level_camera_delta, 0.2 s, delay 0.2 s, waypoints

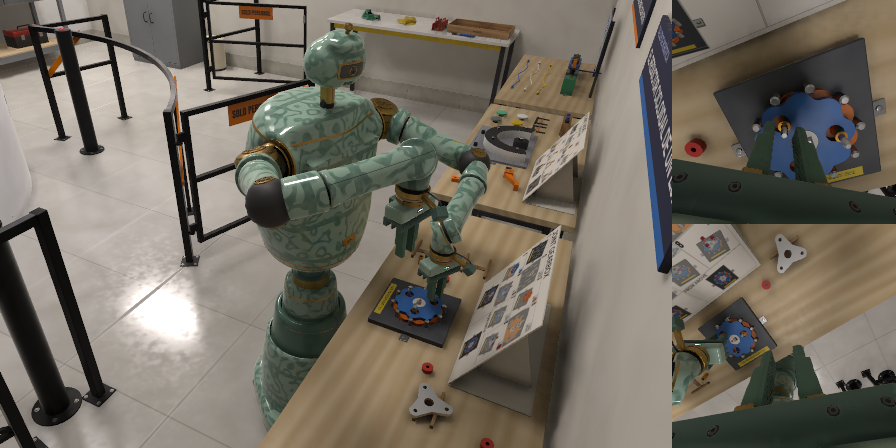R 170 623 877, 1 100 0, -71 0 -70, 22. L 303 899 1054, 1 100 0, -85 1 -53, 22. Base. Camera 968, 2 54 84, 100 -4 0

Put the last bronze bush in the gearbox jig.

R500500500500499500500 L514446532500501501500 B500500500
